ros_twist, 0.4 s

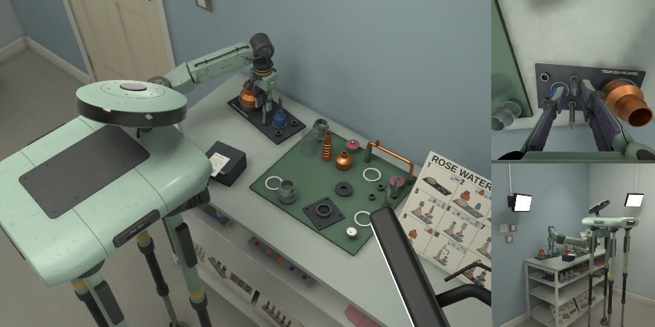R 708 190 115, 0 0 -100, 0 100 0, 28. Base. Camera -257 -909 1442, 41 53 -75, 74 -67 -7

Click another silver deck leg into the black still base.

twist: {linear: {x: 0.013, y: -0.118, z: 0.138}, angular: {x: 0.00, y: -0.01, z: 0.00}}
gripper: {position: 0.031}
cmd_vel: {linear: {x: 0.000, y: 0.000}, angular: {z: 0.000}}
